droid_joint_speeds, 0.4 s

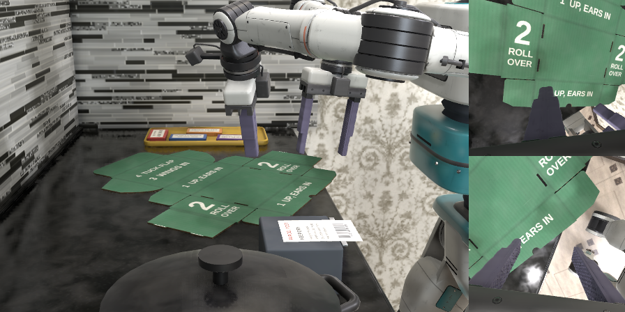R joints 101 27 -91 127 -86 89 -1, 328 -70 967, 12 -2 -99, -97 -20 -12, 85. L joints 100 29 -94 84 -64 80 -138, 484 49 999, -12 -34 -93, -19 -91 36, 0. Torso joints 355. Base. Camera 539 1078 1291, -2 -96 -28, -100 2 0

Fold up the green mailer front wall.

[-0.09, -0.19, -0.22, 0.12, -0.24, -0.04, 1.77, 0.34, -0.30, -0.48, 0.08, -0.41, 0.16, -0.31, -0.31, 1.00, -0.004, 0.000, 0.000, 0.000]
